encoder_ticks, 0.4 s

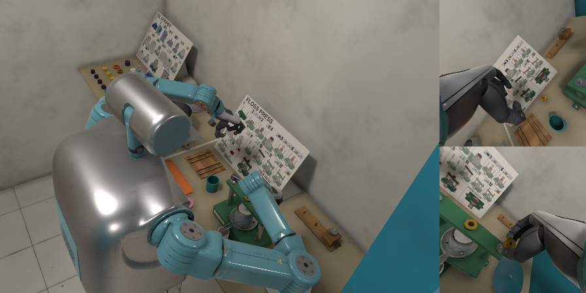R joints 71 35 -79 121 35 -91 80, 458 -103 231, 0 0 -100, 100 0 0, 22, tips 15 27 124, 24 64 125, 6 65 125. L joints 71 54 -65 116 53 -75 47, 506 216 288, 0 0 -100, -98 20 0, 23, tips 16 -20 106, 16 -74 108, 7 -44 74. Torso joints 363. Base. Camera -200 -653 1264, 45 58 -68, 84 -53 10
2851,2447,1151,3425,2445,1008,2957,22,15,27,124,24,64,125,6,65,125,2858,2663,1311,3368,2653,1194,2587,23,16,-20,106,16,-74,108,7,-44,74,363,0,0,2048

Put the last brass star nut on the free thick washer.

2840,2447,1144,3418,2429,1019,2958,8,17,49,117,22,53,122,6,54,121,2858,2663,1311,3368,2653,1194,2587,23,17,-21,107,17,-74,108,7,-44,75,364,0,0,2048
